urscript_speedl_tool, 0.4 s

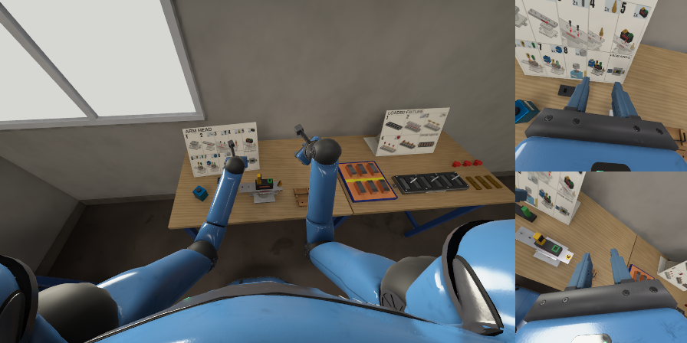R 179 506 488, -4 71 71, 67 -50 54, 35. L -99 659 571, -6 67 74, 100 0 8, 42. Base. Camera 893, 0 80 60, 100 0 0

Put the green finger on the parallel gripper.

speedl(in_tool([0.000, 0.000, 0.000, 0.00, 0.00, 0.00]), a=5) # right
rq_move(160) # right
speedl(in_tool([-0.046, -0.115, 0.149, 0.01, 0.06, 0.01]), a=5) # left
rq_move(141) # left
set_base([0.000, 0.000, 0.000])
